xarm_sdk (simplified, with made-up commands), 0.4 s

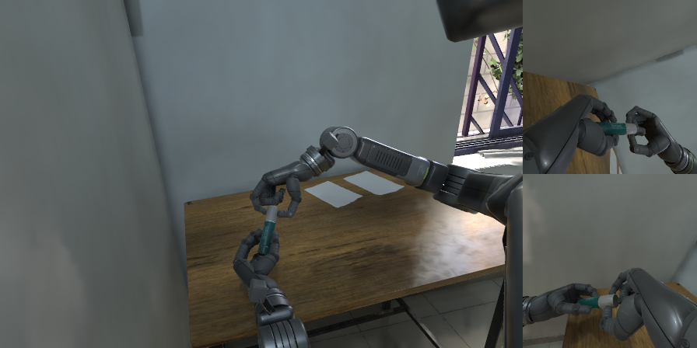R 505 -213 180, -2 57 -82, 92 33 20, 9, tips 17 29 107, 19 62 109, 7 44 67, -9 40 60, -21 40 54. L 492 -175 156, 17 -95 27, -98 -13 16, 15, tips 14 -30 124, 24 -61 125, 7 -59 125, -10 -43 56, -22 -42 51. Camera 160 277 543, 54 -74 -40, -82 -56 -8
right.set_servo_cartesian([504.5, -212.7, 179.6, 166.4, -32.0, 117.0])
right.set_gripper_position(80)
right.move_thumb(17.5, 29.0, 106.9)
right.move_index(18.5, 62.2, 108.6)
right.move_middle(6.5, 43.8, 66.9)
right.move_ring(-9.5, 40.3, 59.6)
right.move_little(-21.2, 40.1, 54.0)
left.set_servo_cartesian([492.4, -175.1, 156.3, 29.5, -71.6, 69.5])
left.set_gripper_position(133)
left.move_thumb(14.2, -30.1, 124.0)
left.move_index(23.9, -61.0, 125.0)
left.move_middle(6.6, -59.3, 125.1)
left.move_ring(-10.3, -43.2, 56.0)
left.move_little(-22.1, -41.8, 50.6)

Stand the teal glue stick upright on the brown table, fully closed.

right.set_servo_cartesian([498.8, -192.6, 164.1, 166.4, -32.1, 117.0])
right.set_gripper_position(0)
right.move_thumb(18.7, 45.5, 97.9)
right.move_index(21.7, 42.9, 96.3)
right.move_middle(6.5, 43.7, 64.3)
right.move_ring(-10.0, 41.6, 56.4)
right.move_little(-21.2, 40.8, 52.4)
left.set_servo_cartesian([492.1, -176.3, 157.6, 29.2, -71.6, 69.8])
left.set_gripper_position(2)
left.move_thumb(18.1, -63.2, 110.0)
left.move_index(20.9, -47.5, 120.0)
left.move_middle(5.5, -42.8, 116.5)
left.move_ring(-10.7, -42.6, 55.8)
left.move_little(-21.7, -41.8, 50.5)
